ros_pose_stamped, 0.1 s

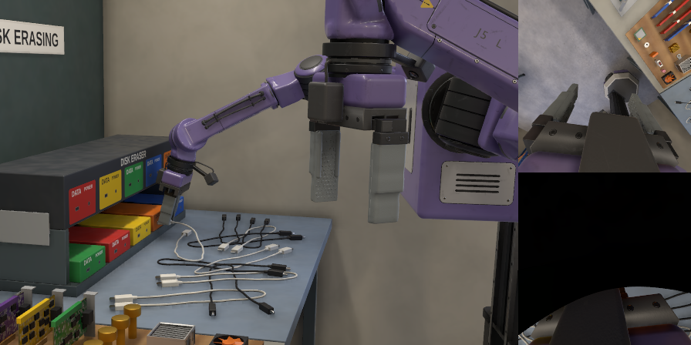R 620 -445 911, 25 -3 -97, -14 -99 0, 16. L 258 521 1161, 0 0 -100, 48 -88 0, 94. Base. Camera 319 1195 1292, 5 -99 -16, -100 -5 2
right_pose: {position: {x: 0.6199, y: -0.4447, z: 0.9115}, orientation: {x: 0.989, y: -0.067, z: 0.128, w: 0.008}}
right_gripper: {position: 0.0158}
left_pose: {position: {x: 0.2584, y: 0.5207, z: 1.1611}, orientation: {x: 0.968, y: 0.249, z: 0.001, w: 0.001}}
left_gripper: {position: 0.0940}
base: {forward: 0.0000, left: 0.0000, turn_left: 0.000}

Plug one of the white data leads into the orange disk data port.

right_pose: {position: {x: 0.6297, y: -0.4473, z: 0.9128}, orientation: {x: 0.988, y: -0.070, z: 0.139, w: 0.009}}
right_gripper: {position: 0.0004}
left_pose: {position: {x: 0.2605, y: 0.5200, z: 1.1609}, orientation: {x: 0.968, y: 0.249, z: 0.000, w: 0.001}}
base: {forward: 0.0001, left: 0.0000, turn_left: 0.001}
